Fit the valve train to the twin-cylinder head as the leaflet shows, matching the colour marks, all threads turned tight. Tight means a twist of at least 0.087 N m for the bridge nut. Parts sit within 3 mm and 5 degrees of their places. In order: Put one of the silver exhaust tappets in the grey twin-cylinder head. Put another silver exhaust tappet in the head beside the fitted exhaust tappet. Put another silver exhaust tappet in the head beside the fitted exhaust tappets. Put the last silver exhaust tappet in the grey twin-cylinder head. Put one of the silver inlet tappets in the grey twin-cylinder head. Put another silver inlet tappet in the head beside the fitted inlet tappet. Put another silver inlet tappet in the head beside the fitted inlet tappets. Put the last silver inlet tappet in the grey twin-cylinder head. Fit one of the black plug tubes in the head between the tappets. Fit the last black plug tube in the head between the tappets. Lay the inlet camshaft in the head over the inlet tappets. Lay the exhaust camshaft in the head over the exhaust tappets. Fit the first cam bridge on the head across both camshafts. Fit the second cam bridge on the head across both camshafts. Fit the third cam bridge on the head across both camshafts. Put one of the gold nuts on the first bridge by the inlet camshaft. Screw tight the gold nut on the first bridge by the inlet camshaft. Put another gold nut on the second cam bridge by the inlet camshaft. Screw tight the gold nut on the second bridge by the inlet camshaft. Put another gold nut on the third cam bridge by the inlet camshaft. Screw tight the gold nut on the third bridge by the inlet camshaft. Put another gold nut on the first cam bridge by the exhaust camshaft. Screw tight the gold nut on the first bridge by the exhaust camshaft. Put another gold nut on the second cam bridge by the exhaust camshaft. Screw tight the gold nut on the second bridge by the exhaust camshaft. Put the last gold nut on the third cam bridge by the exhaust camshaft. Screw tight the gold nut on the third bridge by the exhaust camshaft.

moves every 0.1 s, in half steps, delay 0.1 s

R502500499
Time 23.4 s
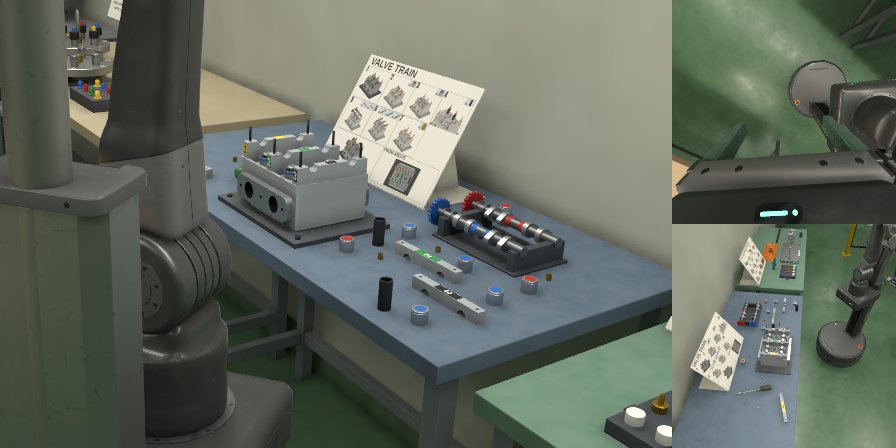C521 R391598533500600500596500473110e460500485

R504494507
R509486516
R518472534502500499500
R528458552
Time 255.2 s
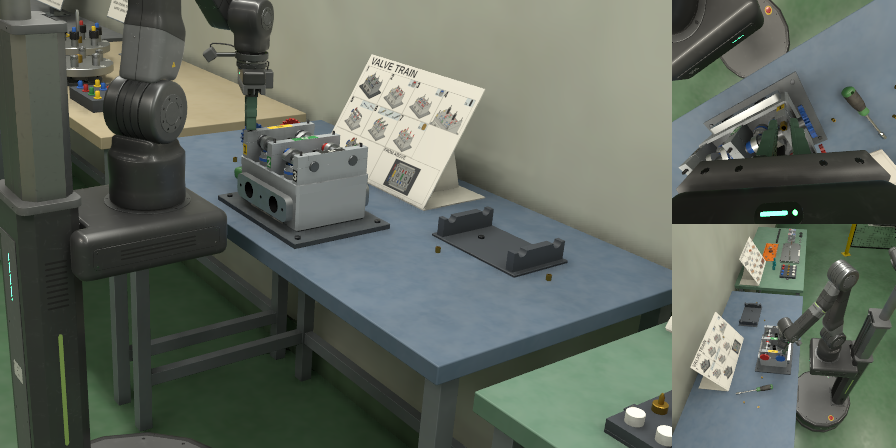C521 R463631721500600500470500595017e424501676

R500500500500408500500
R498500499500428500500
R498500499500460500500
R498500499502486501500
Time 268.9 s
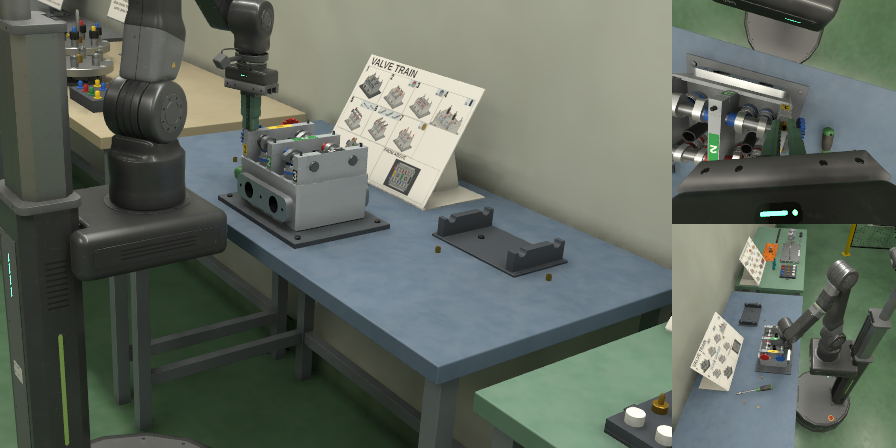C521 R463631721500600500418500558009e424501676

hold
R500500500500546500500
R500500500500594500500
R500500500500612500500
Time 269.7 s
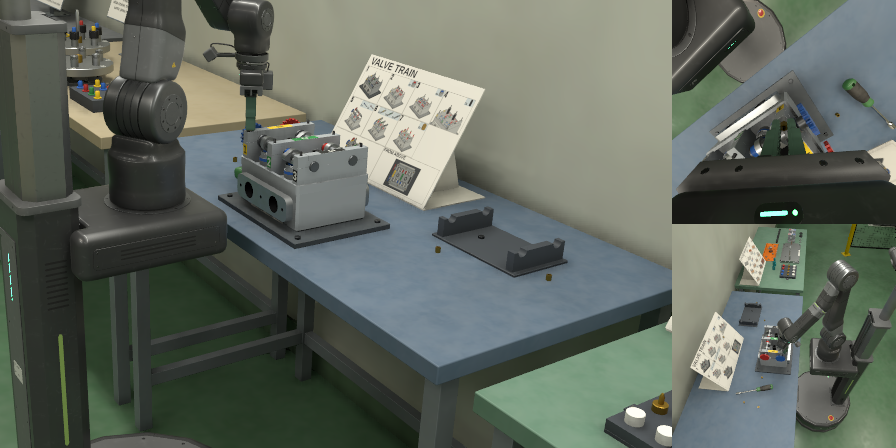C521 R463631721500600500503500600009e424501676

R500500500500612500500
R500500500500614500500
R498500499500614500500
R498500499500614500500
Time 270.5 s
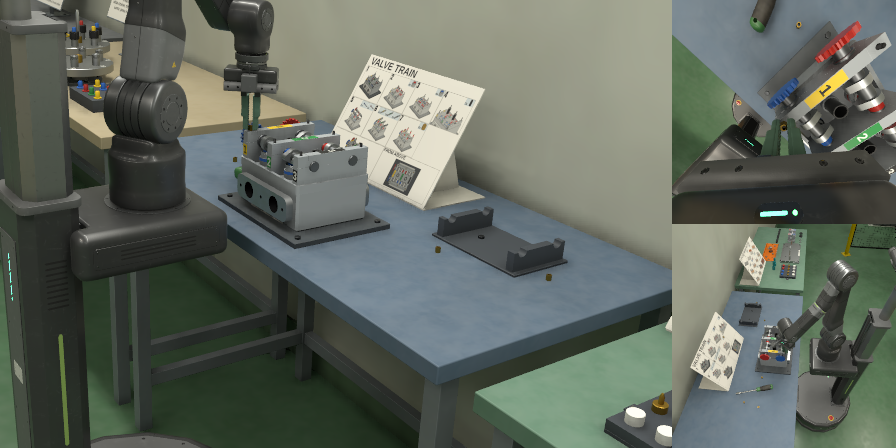C521 R463631721500600500599500485009e424501676

R498500499500614500500
R498500499500614500500
R498500499500614500500
R498500499500614500500
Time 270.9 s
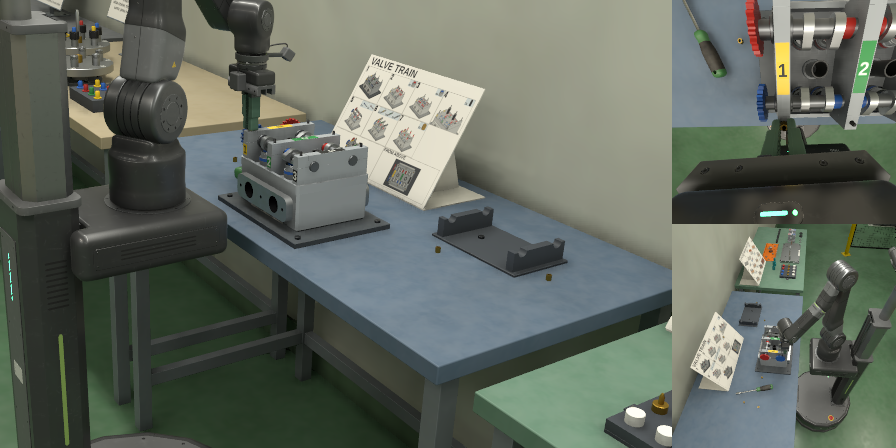C521 R463631721500600500554500416009e424501677

R498500499502612501500
R498500499502612501500
R498500499500614500500
R498500499500614500500
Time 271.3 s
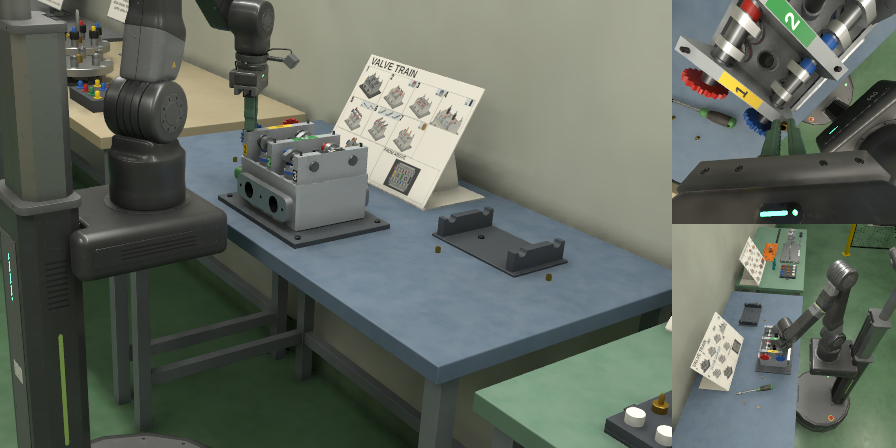C521 R463632721500600500473500404009e424501677

R498500499502610501500
R498500499502600501500
R498500499500584500500
R498500499500564500500
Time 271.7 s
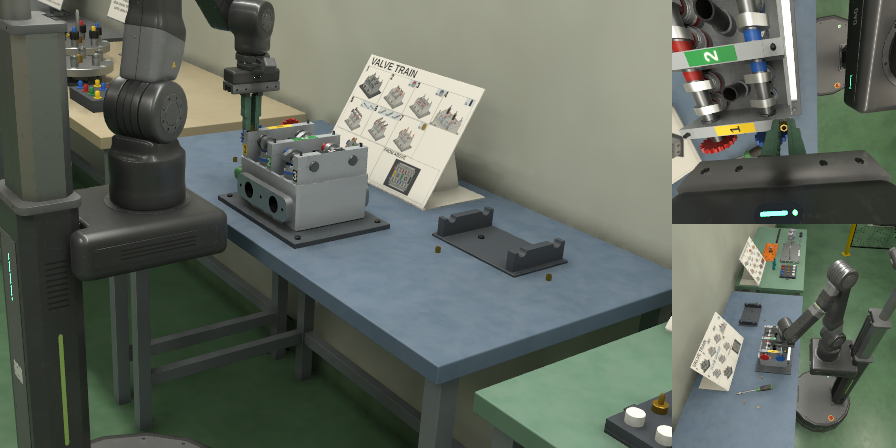C521 R463632721500600500408500460009e424501676

R498500499500546500500
R500500500500534500500
R500500500500526500500
R500500500500522500500
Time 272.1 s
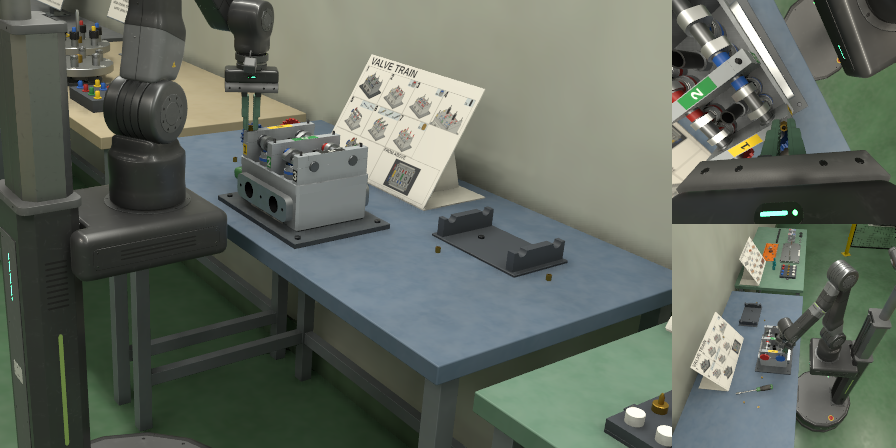C521 R463632721500600500401500489009e424501676

R500500500500522500500
R498500499500524500500
R498500499500526500500
R498500499500528500500
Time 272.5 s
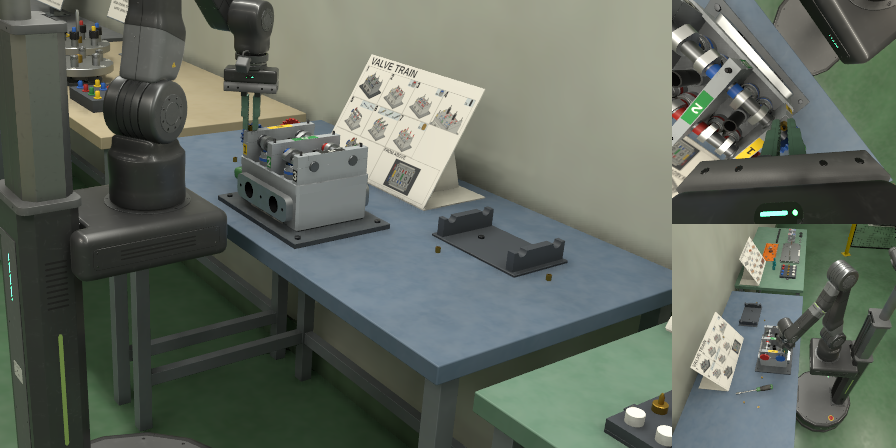C521 R463632721500600500400500508010e424501676

R498500499500526500500
R498500499500520500500
R498500499502512501500
R498500499502506501500
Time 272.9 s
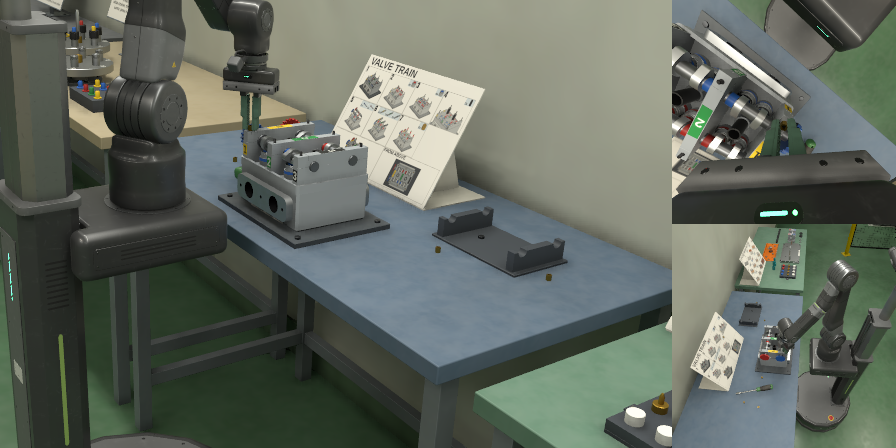C521 R463632721501600500403500523010e424501676

hold
hold
R498500499499500502510
R498500499499500502507
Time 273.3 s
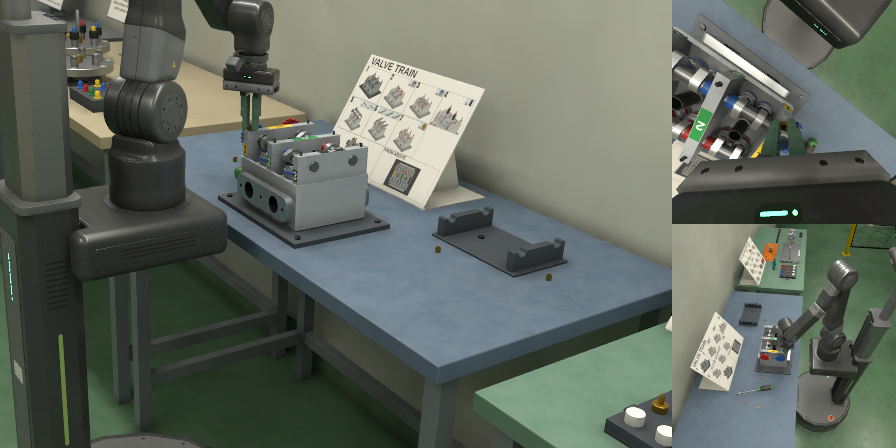C521 R463632721500600501403500526010e424501676

hold
hold
hold
hold
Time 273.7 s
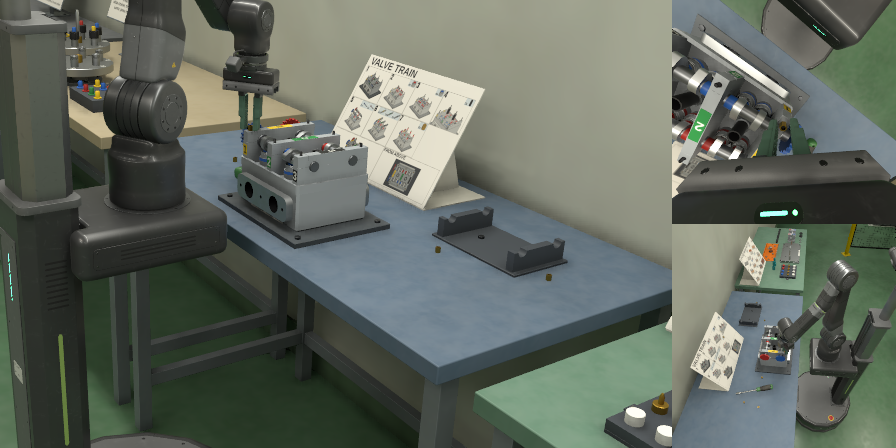C521 R463632721500600500403499526017e424501677

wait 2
R501488498
R502476501500500500509
R504466512500492500500
R510466528500478500500
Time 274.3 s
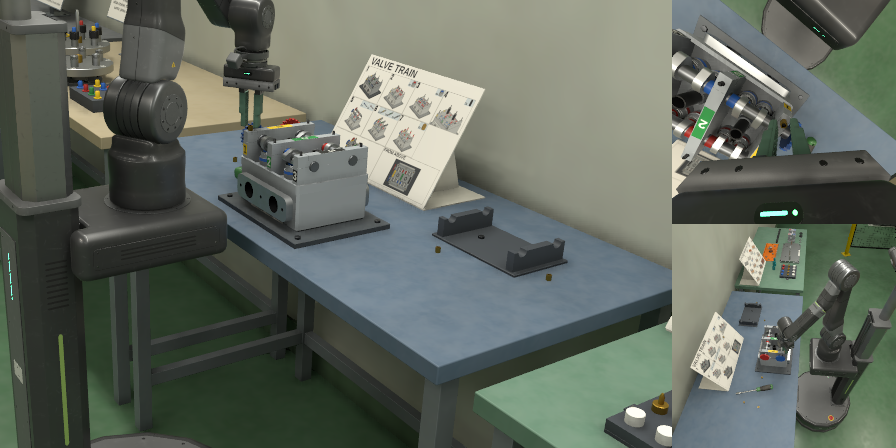C521 R463629721500600501403499526017e423501674

R520472554500460500500
R526482577500442500500
R530498589500434500500
R532516590500432500500
